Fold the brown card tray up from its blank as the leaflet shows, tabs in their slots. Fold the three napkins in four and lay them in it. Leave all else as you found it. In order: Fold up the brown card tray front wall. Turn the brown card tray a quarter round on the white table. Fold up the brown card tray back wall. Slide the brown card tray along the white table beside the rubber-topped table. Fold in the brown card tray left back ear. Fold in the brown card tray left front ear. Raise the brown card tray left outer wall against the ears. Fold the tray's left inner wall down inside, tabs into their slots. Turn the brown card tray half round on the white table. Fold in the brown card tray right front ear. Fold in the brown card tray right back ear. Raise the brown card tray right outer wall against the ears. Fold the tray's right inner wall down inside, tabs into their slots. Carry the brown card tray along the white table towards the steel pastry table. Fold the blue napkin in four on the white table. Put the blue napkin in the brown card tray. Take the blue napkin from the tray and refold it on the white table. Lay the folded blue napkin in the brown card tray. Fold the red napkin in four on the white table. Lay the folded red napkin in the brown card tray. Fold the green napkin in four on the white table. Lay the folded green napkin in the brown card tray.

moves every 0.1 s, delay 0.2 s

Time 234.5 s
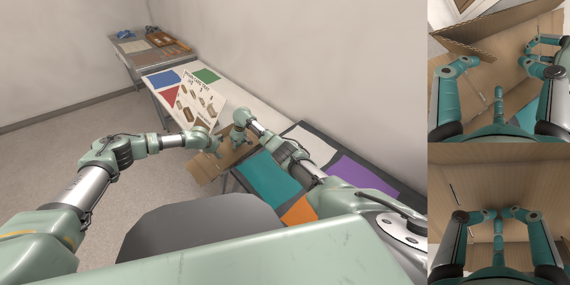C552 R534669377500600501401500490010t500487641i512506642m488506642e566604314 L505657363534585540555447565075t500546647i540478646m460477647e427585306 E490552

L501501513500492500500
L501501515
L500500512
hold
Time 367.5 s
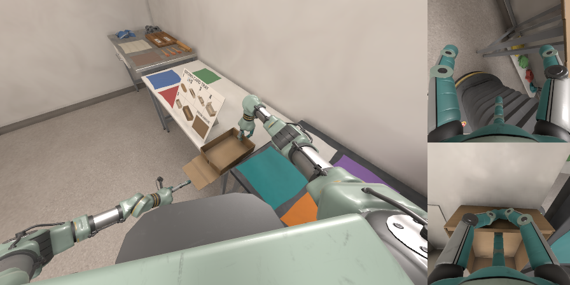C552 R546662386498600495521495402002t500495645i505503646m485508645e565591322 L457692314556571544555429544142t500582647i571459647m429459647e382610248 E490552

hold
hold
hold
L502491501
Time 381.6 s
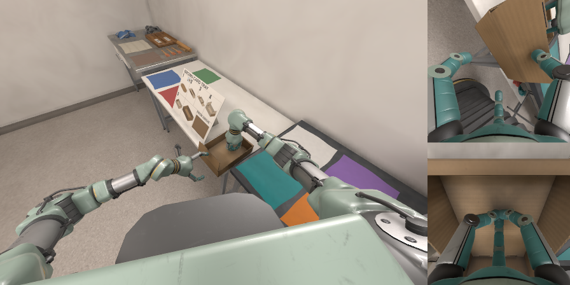C552 R528668370501600501514501401000t500496646i504504646m495504646e568605313 L482654335556571544555429544109t500568646i552470647m448470647e392606271 E490552

L506498505t500495500i499501500m502501500
L506498505499500501500t500495501i493504500m508504500
L506498505t500485500i479512498m521512498
L507498505t500475498i467519494m533519494
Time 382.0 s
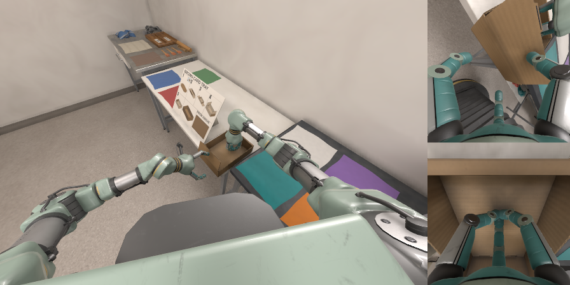C552 R528668370501600501514501401000t500496646i504504646m495504646e568605313 L484653337556570544555429544103t500560646i551470647m448470647e393606272 E490552

L507499505499500501500t500503500i506496500m494497500e506496511
L507499505t500514500
L507498505499500502500t500507502i509495502m491495502
L508498506499500502500t500508501i505497500m496497500
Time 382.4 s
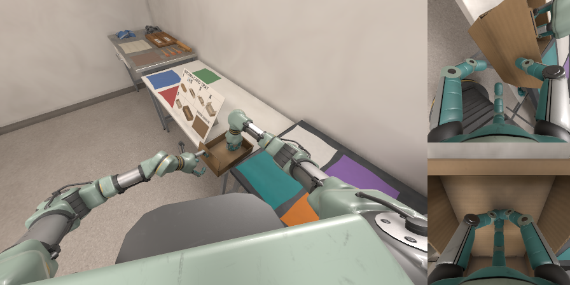C552 R528668370501600501514501401000t500496646i504504646m495504646e568605313 L486653338555571544556430544055t500541645i528484644m471483644e395606275 E490552

L508498506498500503500t500508500i503499500m497498500
L508500506498500503500t500511500m495497500
L508500506497501503500t500509499
L508500506497501503500t500502500i499500500m501501500
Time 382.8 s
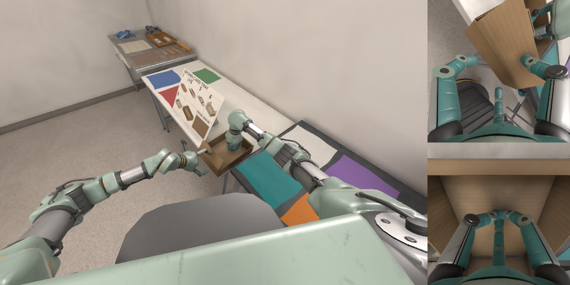C552 R528668370501600501514501401000t500496646i504504646m495504646e568605313 L488652340554573543557431545087t500552647i544474647m456474647e397605278 E490552

L508501506497500504500t500489500i487507499m513508499
L507502505497500504500t500476498i473515495m527516495
L507503505497500504500t500466494i464521488m536521488
L506503505497500504500t500503500i510494501m490494501
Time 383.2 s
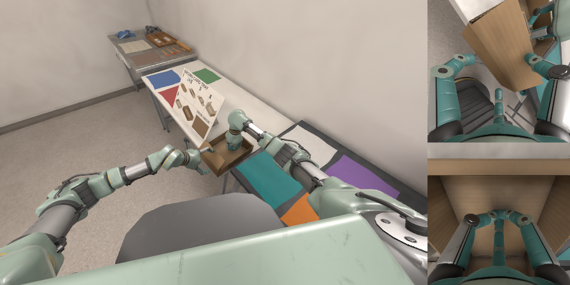C552 R528668370501600501514501401000t500496646i504504646m495504646e568605313 L490652341552575540559434546093t500558647i546473647m454473647e400604282 E490552

L504503504t500517502
Lt500525503
Lt500517500
Lt500510500
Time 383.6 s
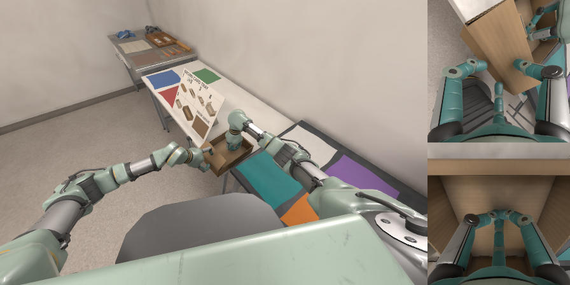C552 R528668370500600501514501401000t500496646i504504646m495504646e568605313 L492653343549579538562438549066t500544646i534480646m466480646e403602285 E490552

hold
Lt500502500
L501500501499500502500t500495500i497502500m503502500
L502501501496500505500t500493500
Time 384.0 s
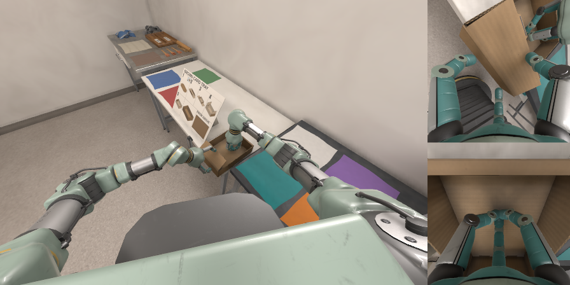C552 R528668370500600501514501401000t500496646i504504646m495504646e568605313 L492654343548579538562438549093t500560647i545474647m455474647e403602285 E490552

L504502502493500508500t500487500i496502500m504502500
L505504503491500510500t500498501i496502500m504502500
L505505504491500511500t500493500i494504499m507504499
L505505504491500511500t500485499i482511496m519511496
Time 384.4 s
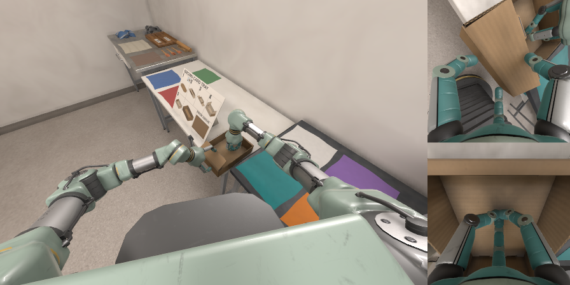C552 R528668370500600501514501401000t500496646i504504646m495504646e568605313 L493654343546581536564442550087t500557646i542475647m458476647e405601288 E490552

L504504503492500511500t500472495i470517489m530517489
L504503503491500511500t500469494i469518487m530518487
L503504503492500511500t500477496i485513494m515513494
L504503504492500510500t500485499i502507501m499507501
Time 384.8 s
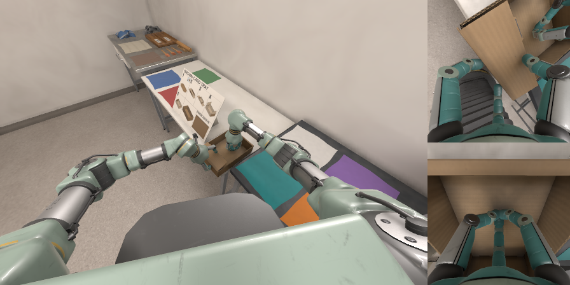C552 R528668370500600501514501401000t500496646i504504646m495504646e568605313 L494655344535589528570455555066t500553647i529480645m472479645e411596295 E490552

L504505503492500510500t500492499i511502503m489503503
L504506503492500510500t500495500i515500504m485501504
L503508502492500510500t500498500i516499504m484499504
L503506502493500508500t500500501i513498502m487498502
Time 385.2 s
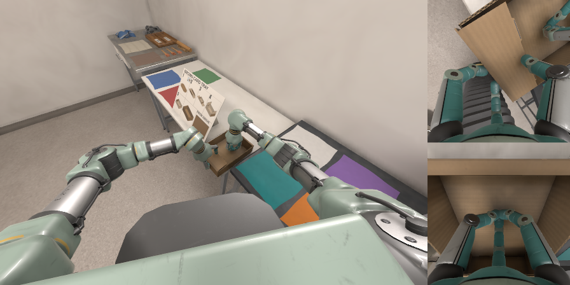C552 R528668370500600501514501401000t500496646i504504646m495504646e568605313 L494656345524595519575470559055t500551647i520480643m480480642e419591301 E490552

Lt500493500i503500501m496500501
L501502501498500503500t500491499i497503499m503503499
Lt500487498i489507498m510507498
Lt500486497i486509496m514509496
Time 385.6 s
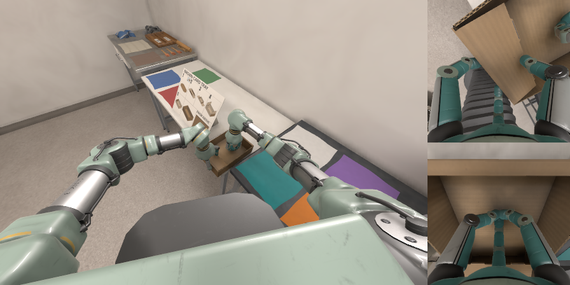C552 R527668370500600501514501401000t500496646i504504646m495504646e568605313 L495659345515598511577482561072t500549647i536479646m465479646e426588305 E490552

Lt500491499i493505498m507505498
Lt500496500i495505499m506505499
L501499501m504505500
L501500501499500501500i498504500m503504500
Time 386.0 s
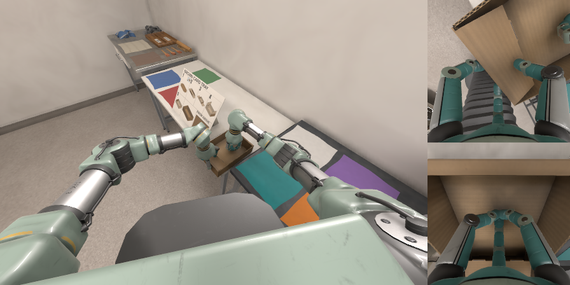C552 R528668370500600501514501401000t500496646i504504646m495504646e568605313 L495659345513599510578483561053t500538645i527482645m473482645e427588305 E490552

L500501501497500503500t500499501i501502501m499502501
L500503501496500505500i504500501m496500501
L500505501495500507500t500502501i502501501m498501501
L500507500495500507500t500495499i495505499m506505499
